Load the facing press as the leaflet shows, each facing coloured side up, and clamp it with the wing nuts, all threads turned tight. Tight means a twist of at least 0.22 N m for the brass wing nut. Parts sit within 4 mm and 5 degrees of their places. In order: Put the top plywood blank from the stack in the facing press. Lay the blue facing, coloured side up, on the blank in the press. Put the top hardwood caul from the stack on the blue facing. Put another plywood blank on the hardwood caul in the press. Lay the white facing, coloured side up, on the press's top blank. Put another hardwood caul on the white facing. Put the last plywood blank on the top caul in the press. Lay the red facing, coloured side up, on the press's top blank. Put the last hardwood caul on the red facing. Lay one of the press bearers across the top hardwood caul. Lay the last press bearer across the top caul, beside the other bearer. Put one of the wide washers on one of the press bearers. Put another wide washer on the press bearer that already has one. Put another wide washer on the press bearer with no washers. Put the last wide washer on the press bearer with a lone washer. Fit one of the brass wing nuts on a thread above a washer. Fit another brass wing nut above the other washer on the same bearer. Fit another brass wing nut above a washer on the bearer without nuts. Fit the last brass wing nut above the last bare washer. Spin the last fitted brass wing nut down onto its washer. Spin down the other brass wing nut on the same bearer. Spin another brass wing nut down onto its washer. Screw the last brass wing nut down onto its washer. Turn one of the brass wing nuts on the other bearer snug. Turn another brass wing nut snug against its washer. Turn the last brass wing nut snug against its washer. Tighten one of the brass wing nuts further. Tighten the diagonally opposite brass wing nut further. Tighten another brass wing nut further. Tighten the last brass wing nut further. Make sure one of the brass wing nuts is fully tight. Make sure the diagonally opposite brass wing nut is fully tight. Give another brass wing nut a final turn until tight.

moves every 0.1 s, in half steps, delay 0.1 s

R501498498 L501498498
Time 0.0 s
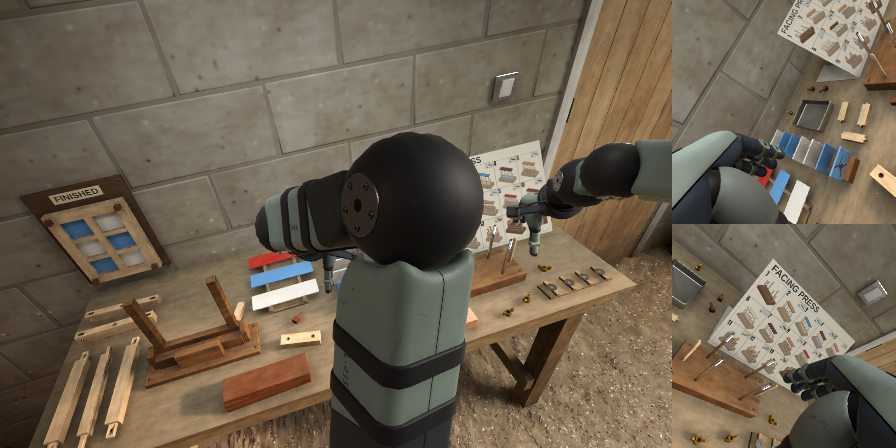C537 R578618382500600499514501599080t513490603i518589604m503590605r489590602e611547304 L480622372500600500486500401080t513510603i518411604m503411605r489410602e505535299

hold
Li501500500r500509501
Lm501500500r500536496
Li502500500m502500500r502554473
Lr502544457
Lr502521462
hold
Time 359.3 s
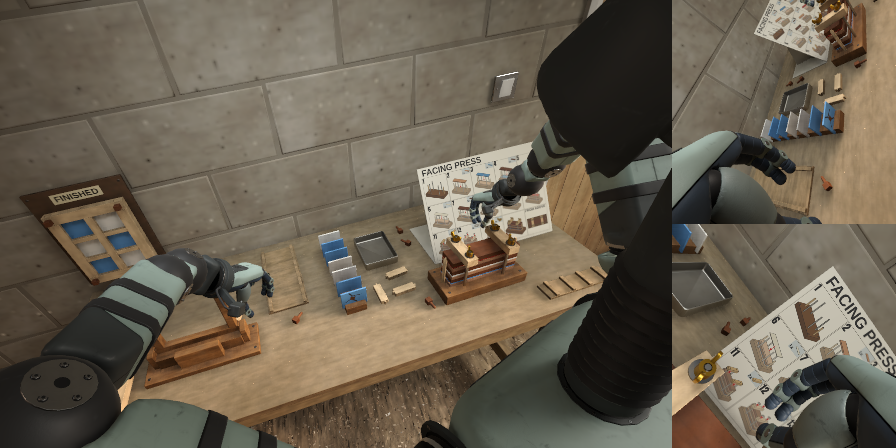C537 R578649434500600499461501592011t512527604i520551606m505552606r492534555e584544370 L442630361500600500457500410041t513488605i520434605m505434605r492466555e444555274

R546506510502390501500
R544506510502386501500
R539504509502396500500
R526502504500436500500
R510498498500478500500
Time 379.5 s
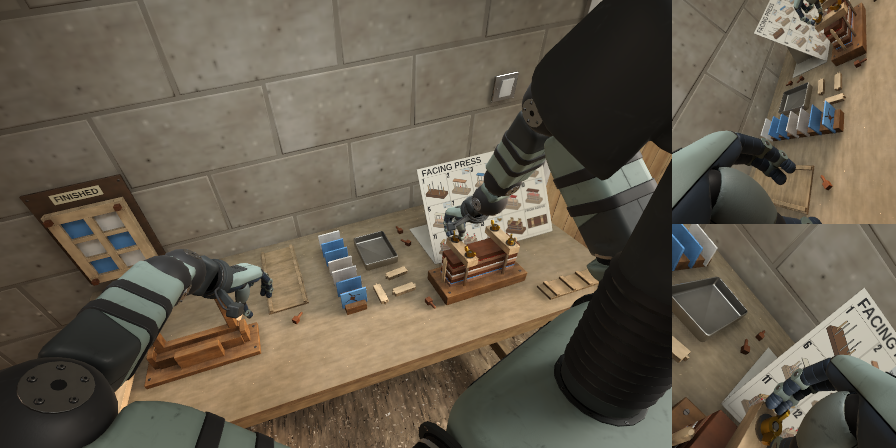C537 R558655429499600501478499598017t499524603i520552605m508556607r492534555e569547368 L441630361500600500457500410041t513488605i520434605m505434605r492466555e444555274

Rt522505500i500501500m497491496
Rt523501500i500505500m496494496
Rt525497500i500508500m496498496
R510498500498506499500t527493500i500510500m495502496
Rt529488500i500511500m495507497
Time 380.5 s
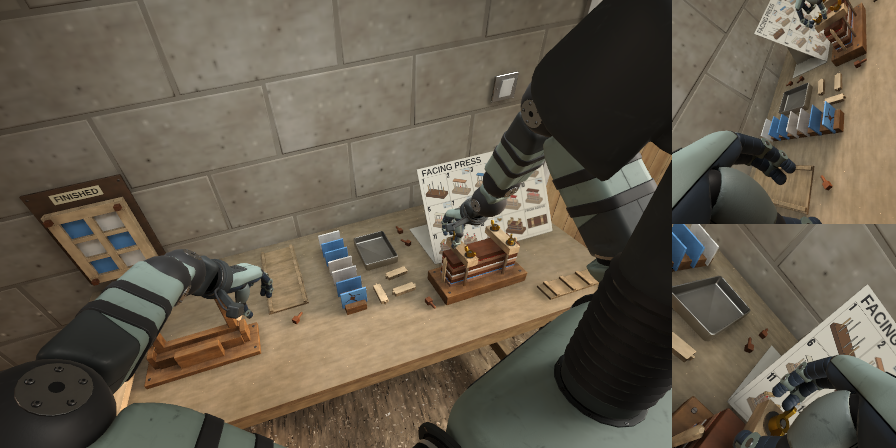C537 R558655427499600499479501598041t521511604i520566605m504564603r492534555e568547367 L442630361500600500457500410041t513488605i520434605m505434605r492466555e444554274

R517462510m497505500
R506472501t498500500m501502501
Rm503499502
Rm503498501
Rm503498501
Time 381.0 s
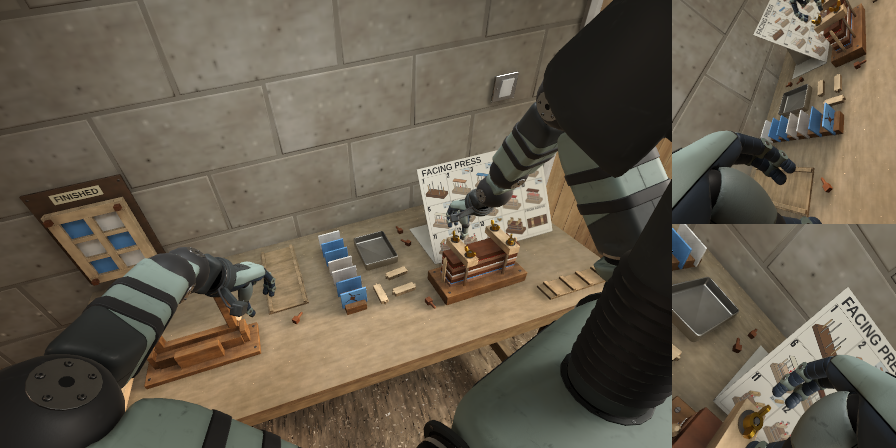C537 R561650429499600500480500598043t513512605i520566605m503569605r492534555e570544364 L443630361500600500457500410041t513488605i520434605m505434605r492466555e444555274

R500500498
hold
R503498497
R503498497
hold
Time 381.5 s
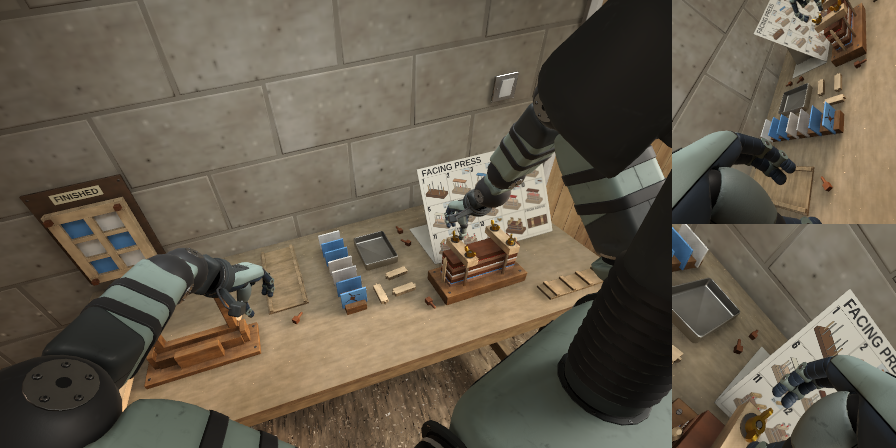C537 R560650429500600500480500598042t513512605i520566605m506567606r492534555e569544364 L442630361500600500457500410041t513488605i520434605m505434605r492466555e444555274

R501498498
hold
hold
R532494507500464500500t500502500i500498500m500497500e538502522
R561488516500430500500t500506500i500494500m500493500
R584490523500410500500t500509500i500491500m500490500
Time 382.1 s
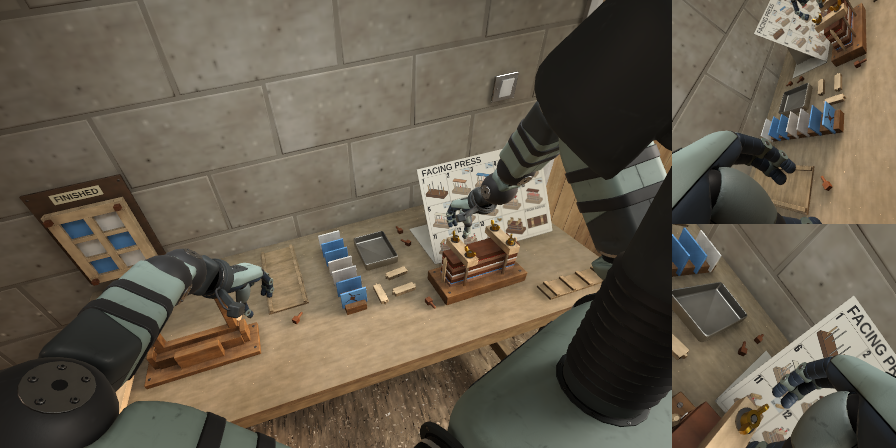C537 R563649429500600500464500593040t513513605i520566605m506565606r492534555e572544365 L442630361500600500457500410041t513488605i520434605m505434605r492466555e444555274

R593500527500400502500t500511500i500489500m500489500
R595508526500394502500t500510500i500495500m500494500
R592514525502392501500t500504500i500495500m500495500
R572512518502414500500t500504500i500496500
R538506505502456500500t500506498i499495499m499495498
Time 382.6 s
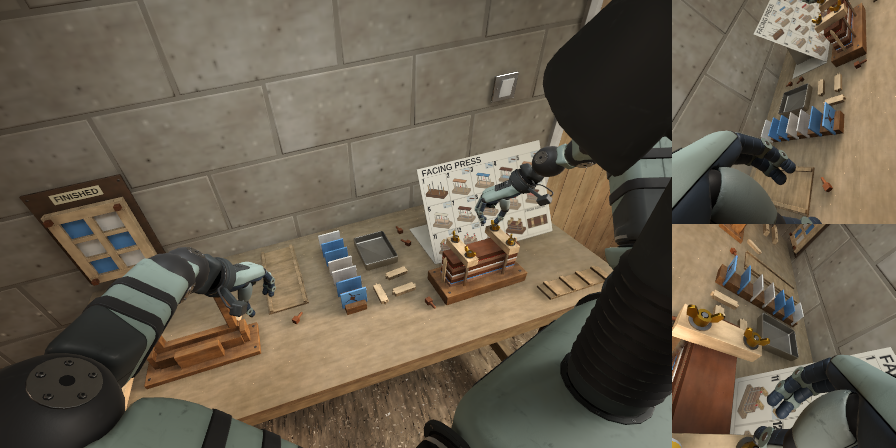C537 R587651436500600500404500529017t513525605i520554605m506553606r492534555e604556380 L443630361500600500457500410041t513488605i520434605m505434605r492466555e444555274

Rt500501500i500498500m500499500
Rt500501500
R497494497
R500504498
R501518496
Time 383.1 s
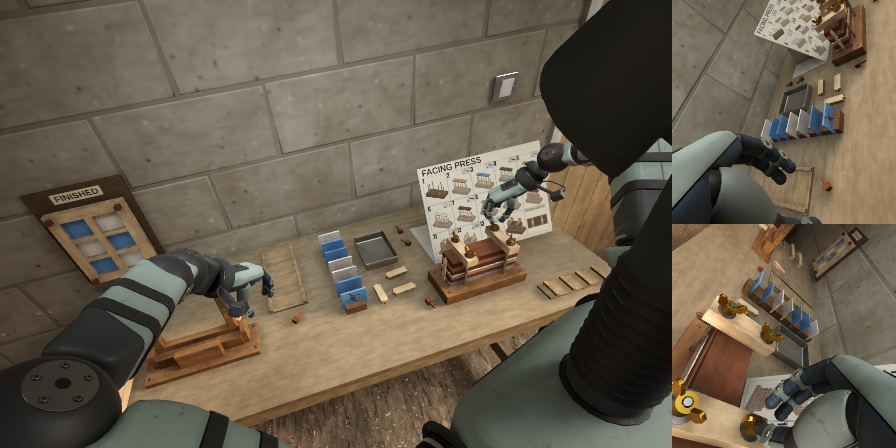C537 R590651436500600500402500518011t513527605i520552605m506552606r492534555e609562383 L442630361500600500457500410041t513488605i520434605m505434605r492466555e444555274

R499522496500524498500
R497514497500566498500t500499500
R497504495500598500500
R498500492500610500500m500499499
R499500494500612498500m499498499
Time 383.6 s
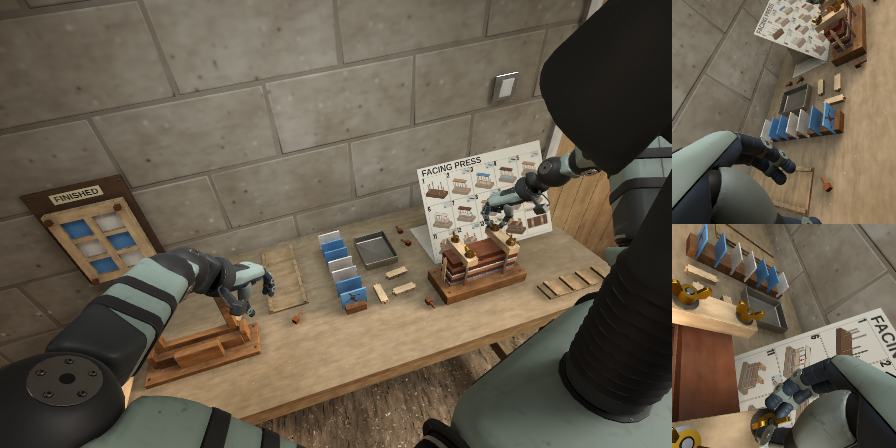C537 R589655436500600500423500564014t512526605i520552605m506554606r492534555e605556380 L442630361500600500457500410041t513488605i520434605m505434605r492466555e444554274

R500500498500610498500t502501500
R500500500500610500500m499495498
R502500500502608500500t503502500
R504498499501588498500m499493498
R508500498501548498500t509504500m498491497
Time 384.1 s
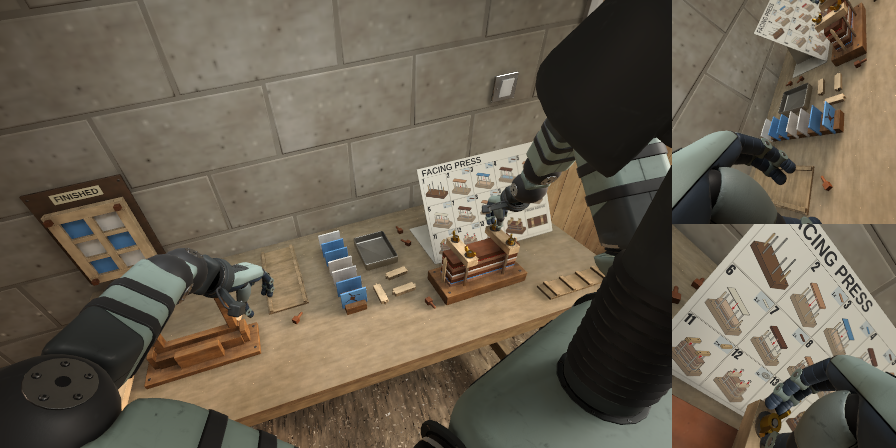C537 R587654437500600500510500600017t504524604i520552605m508557607r492534555e583548373 L442630361500600500457500410041t513488605i520434605m505434605r492466555e444554274

R510500500500518500500t514505500m497489496
Rt512508499m497488495
Rt506507498m497488495
R515500494498518499500t499501500m497489495
R515500492498550499500t496498500m497489495
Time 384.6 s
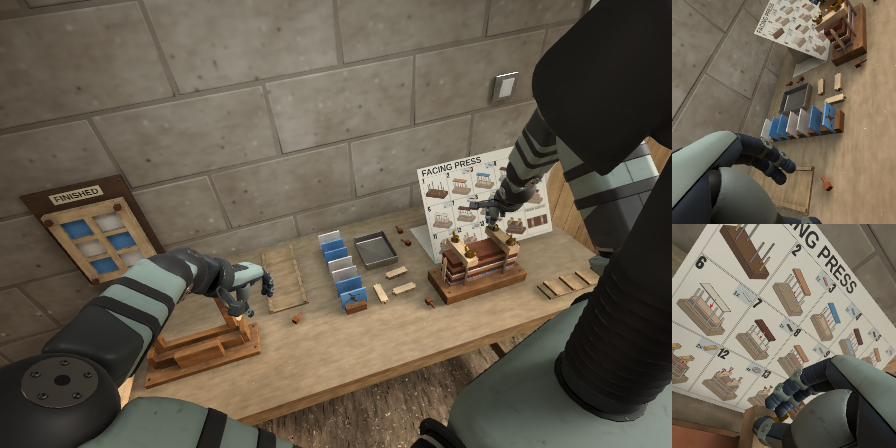C537 R587654438499600501524499597011t518530604i520552605m506554606r492534555e576548372 L442630361500600500457500410041t513488605i520434605m505434605r492466555e444554274

R517500492498562499500t495497501
R518500491497540497500m498488494
R522500489497516497500
Rm498488495
hold
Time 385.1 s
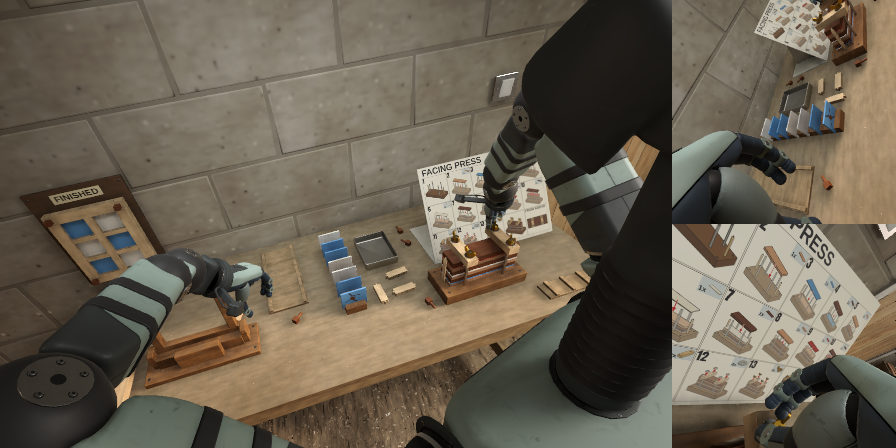C537 R586655439500600501551499586013t513527605i520552605m506552605r492534555e569550372 L442631361500600500457500410041t513488605i520434605m505434605r492466555e444554273

R515498486t500497500i500503500m497492496
R504498493t500494500i500506500m497496496
R501496498t500491500i500509500m497501496
R503498497t500489500i500511500m497508498
R505500497t500491500i500509500m497513501
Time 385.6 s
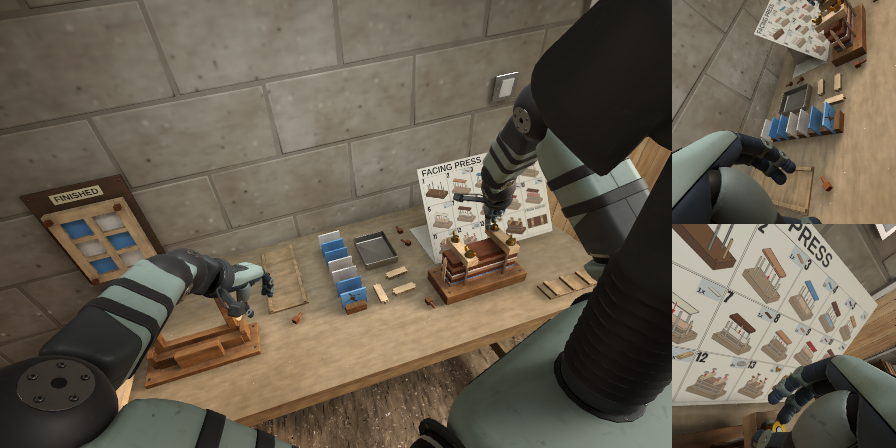C537 R585654439500600501552499586022t513520605i520559605m504550601r492534555e568550371 L442630361500600500457500410041t513488605i520434605m505434605r492466555e444554273

Ri500506500m497515502
Rm497516502
Rm497517503
Rm498518503
Rm498519504
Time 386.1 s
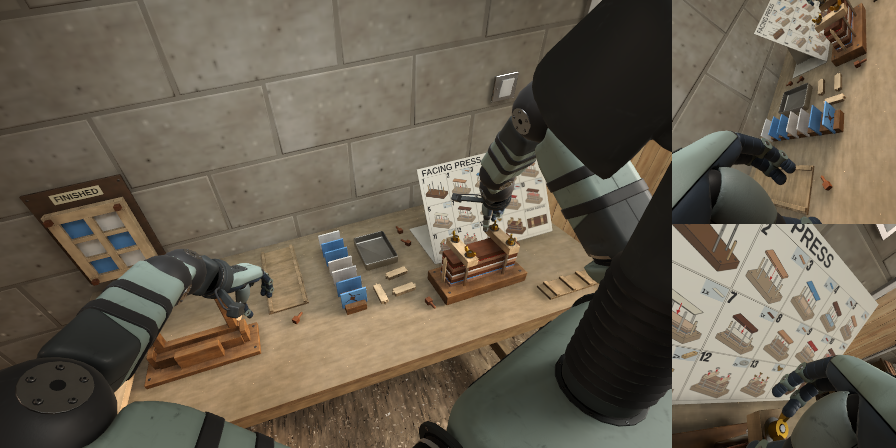C537 R584654438500600500552499586036t513513605i520566605m503558601r492534555e567551371 L442630361500600500457500410041t513488605i520434605m505434605r492466555e444554274

Rm499520504
Rm499518503
R504502499m502503502
Rm503492501
R498498499m503490500
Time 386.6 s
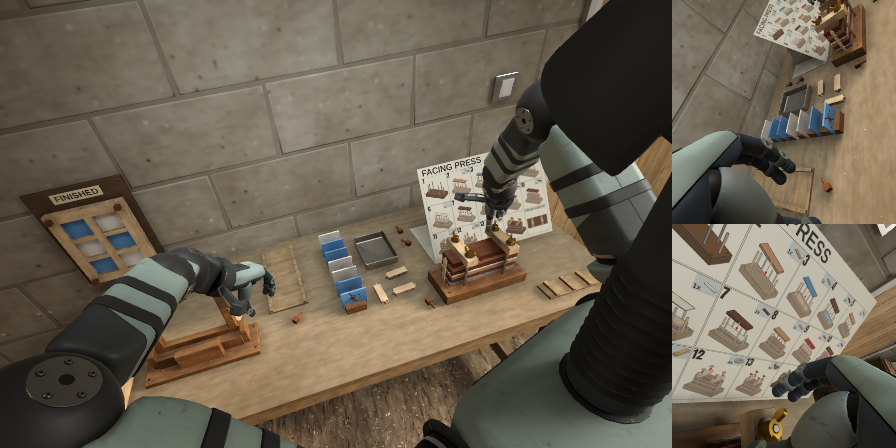C537 R586654439501600500553500585046t513512605i520566605m503576606r492534555e568551372 L443630361500600500457500410041t513488605i520434605m505434605r492466555e444554274

Rm502493500
R502496500
R502490500m500498500
R502480500
R501470498
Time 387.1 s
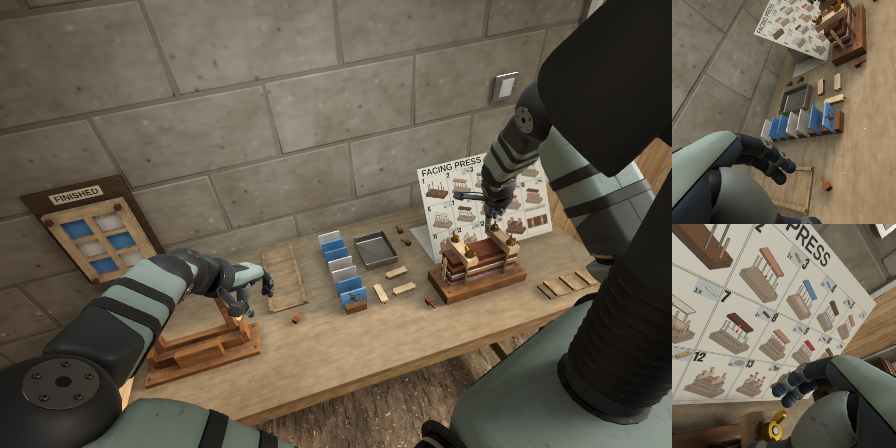C537 R586652439501600500552500585042t513512605i520566605m505567606r492534555e568550371 L442630361500600500457500410041t513488605i520434605m505434605r492466555e444555274

R501476498
R501488498
hold
hold
hold
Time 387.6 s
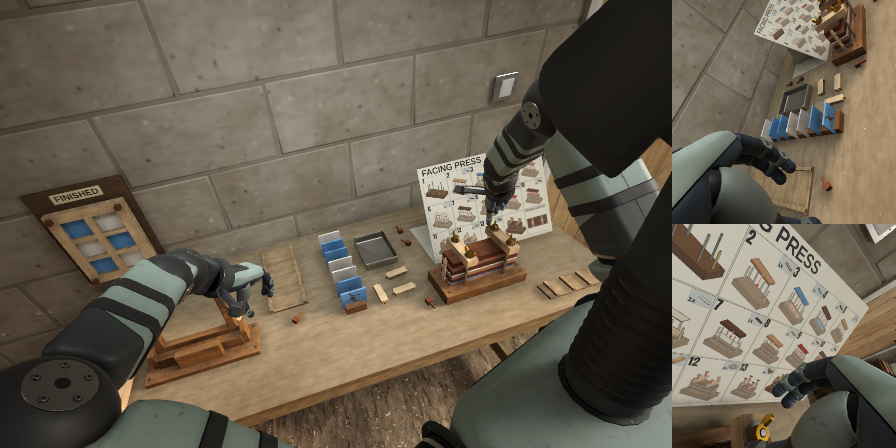C537 R586648439501600500552500585041t513512605i520566605m505567606r492534555e568548369 L442630361500600500457500410041t513488605i520434605m505434605r492466555e444555274

hold
R512508491500466502500t500503500i500497500m500497500
R521514485500438502500t500506500i500493500m500493500
R521510487500452502500t500509500i500490500m500490500
Rt500511500i500489500m500489500
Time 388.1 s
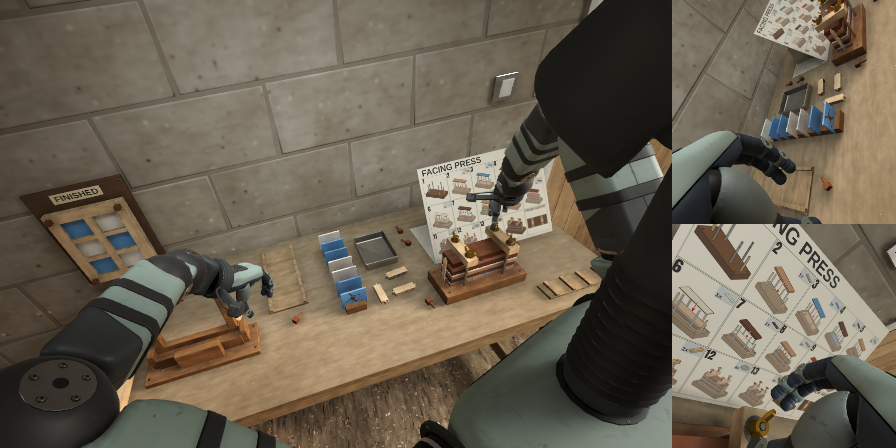C537 R588650437500600500528500596033t513516605i520562606m505562606r492534555e575546370 L442630361500600500457500410041t513488605i520434605m505434605r492466555e444555274

Rt500505500i500494500m500494500
Rt500505500i500495500m500495500
Rt500503499i499497499m500498499
Rt501511497i499493498m500494498r500500499
R503500497500478500500t500501500i500499500m500499500r500500501
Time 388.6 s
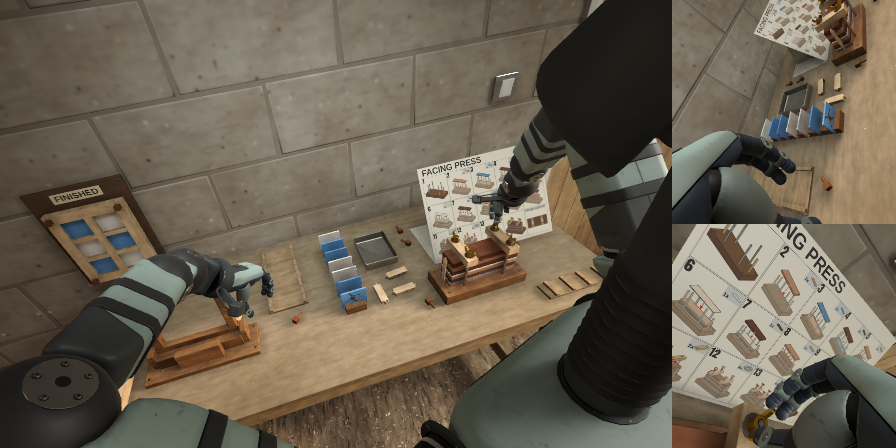C537 R588651437500600500525500597014t513526605i520552605m505552605r492534555e578546370 L442630361500600500457500410041t513488605i520434605m505434605r492466555e444555274

R503500497500438500500t500506498i500497499m500497499r500500499
R504500499500410500500t499497501i500502501m500502501r500500501
R504500501500400500500
R504500499500398500500
R502498500502398501500i500501500
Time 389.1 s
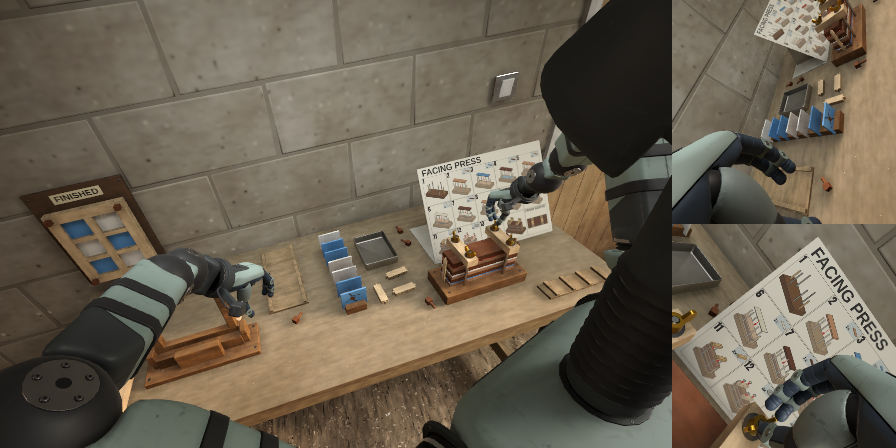C537 R589651437500600499460501592011t512528604i520551605m505551605r492534556e594547373 L443630361500600500457500410041t513488605i520434605m505434605r492466555e444555274

R502506500502420501500
R501518498502460500500
R499522496500512500500
R495516497500560500500
R497506497500590500500
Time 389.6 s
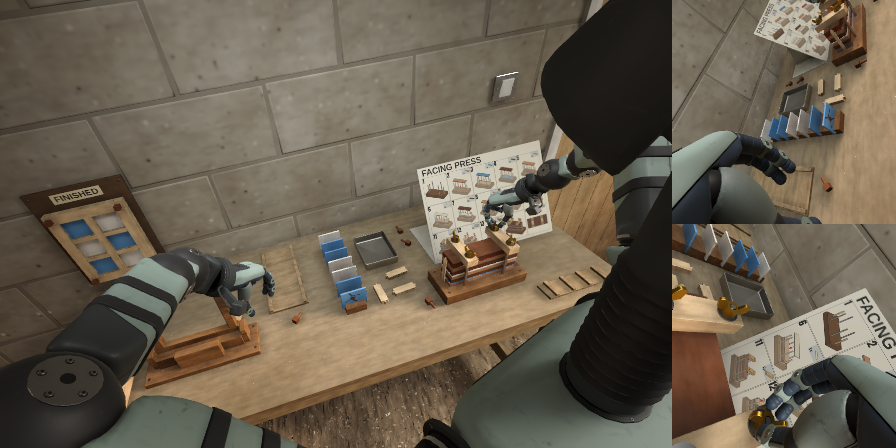C537 R590655437500600500432500573012t512527604i520551605m505552605r492534556e605554378 L443630361500600500457500410041t513488605i520434605m505434605r492466555e444555274

R497500497500598500500
R500498498500600498500t501501500m500498499
R502500500500600498500
R504500501502580500500t505503500m499494498
R508500498502542500500t510504500m498493498
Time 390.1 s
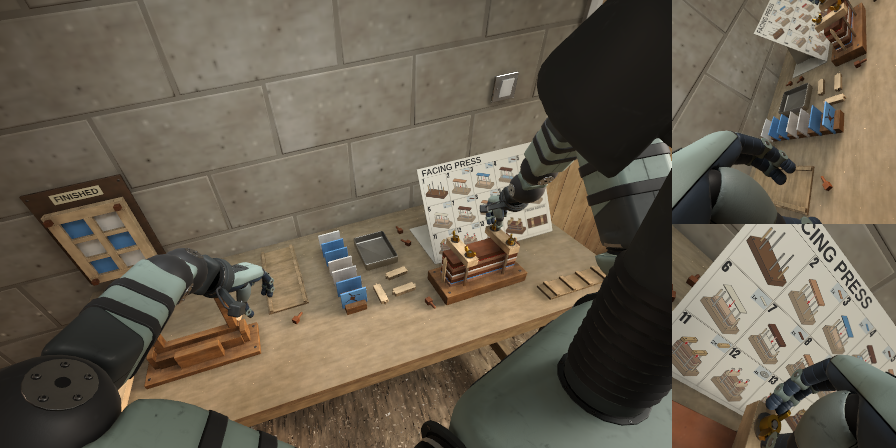C537 R588655438500600500512500599017t503524604i520551605m508556606r492534556e584548374 L442630361500600500457500410041t513488605i520434605m505434605r492466555e444554274

Rt514505500m497492497
Rt516506500m497491497
Rt518506500m497490497
R510498498t519502500i500504500m496493496
Rt520498500i500507500m496497496
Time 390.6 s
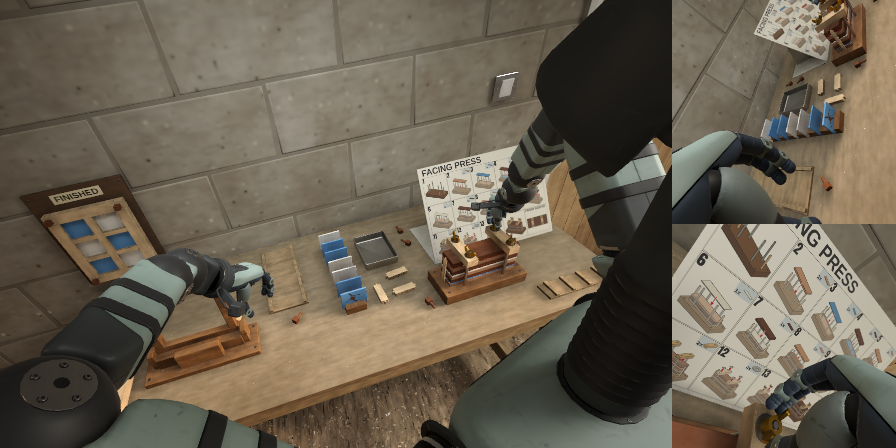C537 R588655438500600501521499598016t501525603i520551605m508556607r492534556e579548373 L442630361500600500457500410041t513488605i520434605m505434605r492466555e444554274

Rt522494500i500510500m496501496
Rt523490500i500511500m495505497
Rt525488500i500509500m495508498
Rt517492499m495508499
R516486500t496496501m494507500
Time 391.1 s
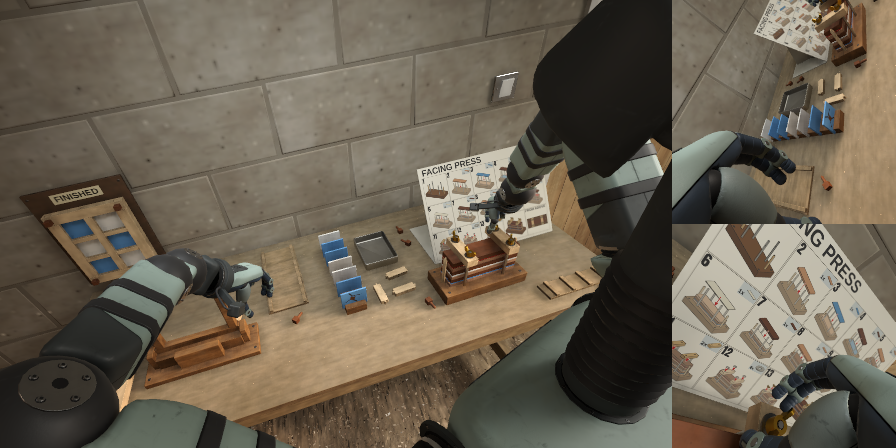C537 R587655437500600500521500598037t523514603i520565605m505562603r492534556e579548373 L442630361500600500457500410041t513488605i520434605m505434605r492466555e444554274

R512474499t489499502m495504500
R501460496t489501501m502501501
R491450488m503500502
R480446476t497501500m503499502
R470446462m502499501
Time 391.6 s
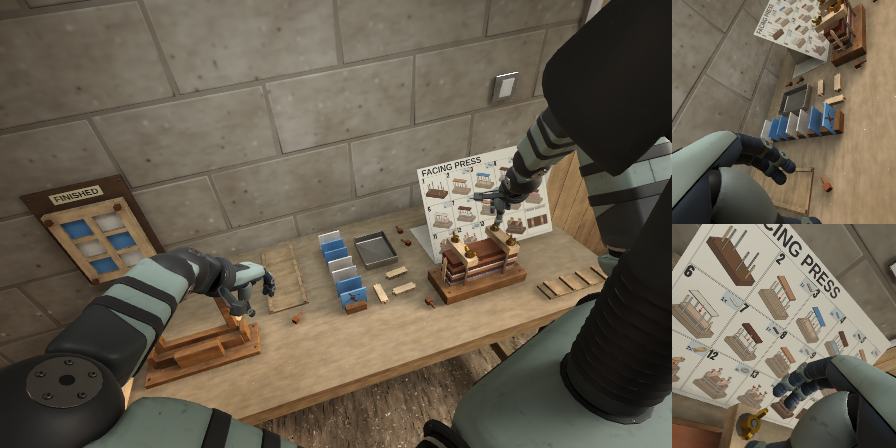C537 R588646436500600500523500597042t514512604i520567605m503568605r492534556e580544368 L443630361500600500457500410041t513488605i520434605m505434605r492466555e444554274

R461450448
R454452437
R457460440
R466470453
R480482470
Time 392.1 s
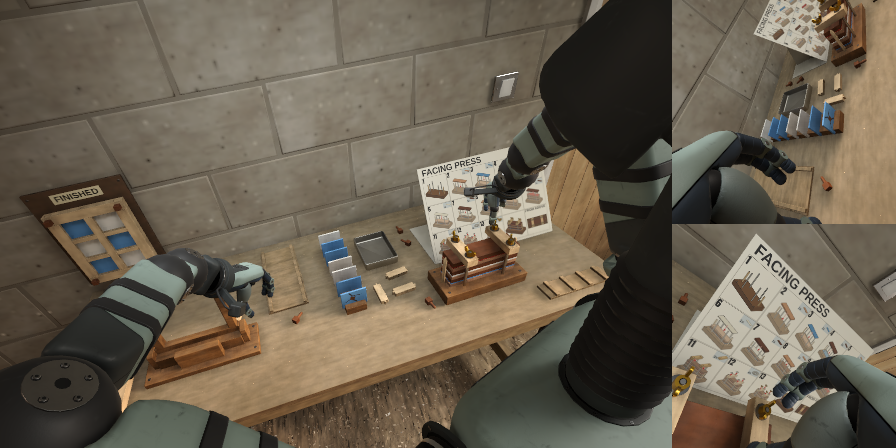C537 R577634422500600501523499597042t513512604i520567605m505567605r492534556e574535350 L442630361500600500457500410041t513488605i520434605m505434605r492466555e444554274

R493492487
hold
hold
hold
hold
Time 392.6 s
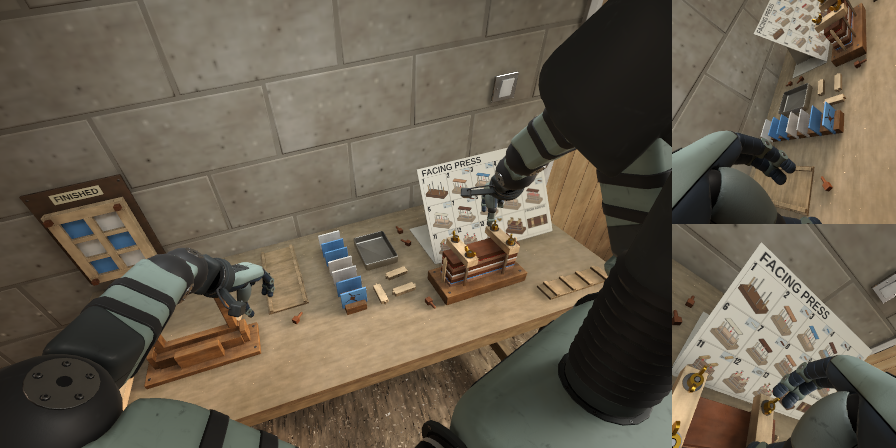C537 R575633420500600500523500597042t513512604i520567605m505567605r492534556e572534345 L442630361500600500457500410041t513488605i520434605m505434605r492466555e444555274

R502498500
hold
hold
hold
R502498500
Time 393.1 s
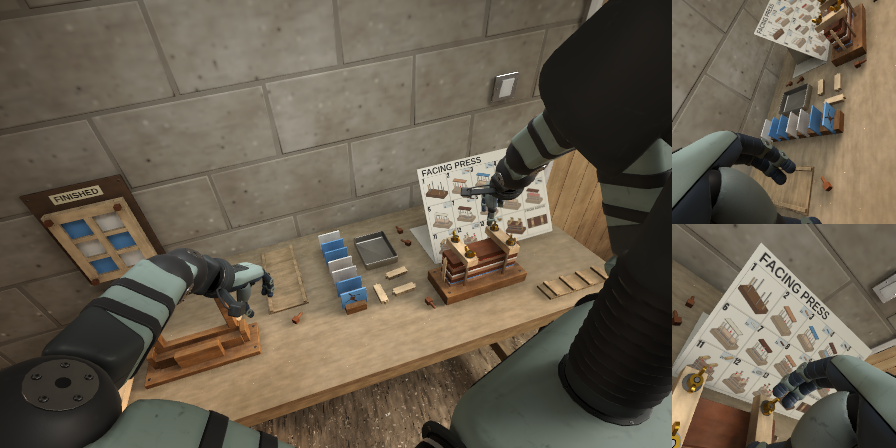C537 R575633420500600500523500597042t513512604i520567605m505567605r492534556e572534345 L442630361500600500457500410041t513488605i520434605m505434605r492466555e444555274

hold
hold
hold
hold
hold
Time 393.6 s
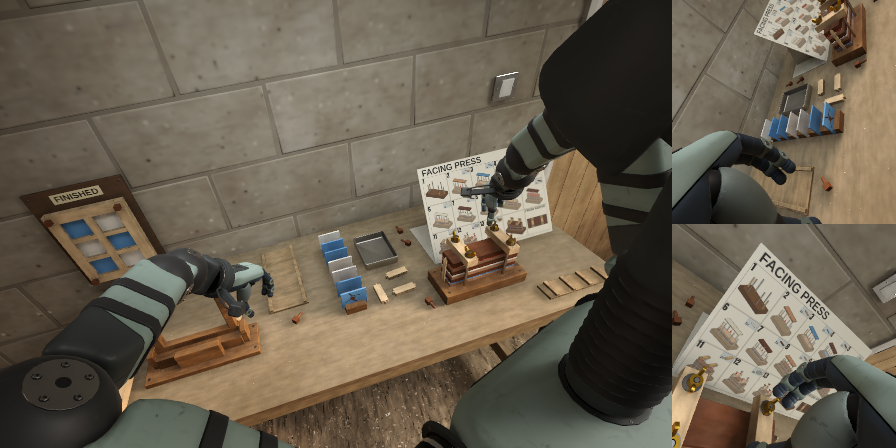C537 R575633420500600500523500597042t513512604i520567605m505567605r492534556e572534345 L442630361500600500457500410041t513488605i520434605m505434605r492466555e444555274

done
